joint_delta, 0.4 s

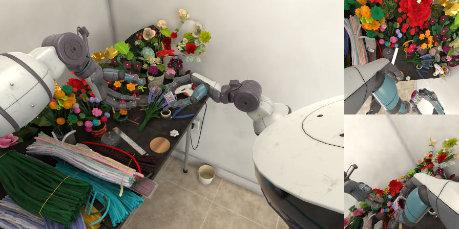R joints 67 32 -27 121 -124 49 -116, 718 26 215, 2 92 -39, 98 6 18, 38, tips 22 28 153, 30 86 154, 6 87 154. L joints 131 60 -84 105 115 -74 122, 721 157 265, -9 -92 -38, -23 -36 91, 71, tips 21 -12 153, 30 -104 155, 5 -103 155. Torso joints 285. Camera 89 227 750, 70 -22 -68, -29 -96 1

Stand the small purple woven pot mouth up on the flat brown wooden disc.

R561496423522396648527485t500508498i500495499m500497499 L557531489552402378470501t500500500i500500500m500500500 T499
